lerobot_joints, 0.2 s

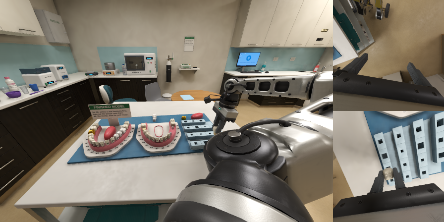R joints 66 140 -81 111 -68 74 -67, 111 -568 964, 11 8 -99, 58 -82 0, 26. L joints -14 139 39 86 138 -105 26, 376 299 1241, 0 0 -100, 0 100 0, 110. Torso joints 386. Base. Head -58 28. Camera 88 -77 1288, 47 -75 -47, -85 -53 0
{"right_j1.pos": 66.4, "right_j2.pos": 140.2, "right_j3.pos": -81.5, "right_j4.pos": 110.7, "right_j5.pos": -68.0, "right_j6.pos": 74.2, "right_j7.pos": -66.7, "right_grip.pos": 23, "left_j1.pos": -14.5, "left_j2.pos": 139.4, "left_j3.pos": 38.5, "left_j4.pos": 85.8, "left_j5.pos": 137.9, "left_j6.pos": -104.5, "left_j7.pos": 26.0, "left_grip.pos": 100, "t1.pos": 386.2, "forward.pos": 0.0, "left.pos": 0.0, "turn_left.pos": 0.0, "pan.pos": -58.1, "tilt.pos": 28.0}

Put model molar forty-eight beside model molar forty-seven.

{"right_j1.pos": 60.7, "right_j2.pos": 134.7, "right_j3.pos": -74.8, "right_j4.pos": 112.1, "right_j5.pos": -67.8, "right_j6.pos": 72.5, "right_j7.pos": -48.3, "right_grip.pos": 0, "left_j1.pos": -14.5, "left_j2.pos": 139.4, "left_j3.pos": 38.5, "left_j4.pos": 85.7, "left_j5.pos": 137.9, "left_j6.pos": -104.5, "left_j7.pos": 26.0, "left_grip.pos": 100, "t1.pos": 386.1, "forward.pos": -0.2, "left.pos": 0.0, "turn_left.pos": 0.0, "pan.pos": -58.0, "tilt.pos": 28.0}
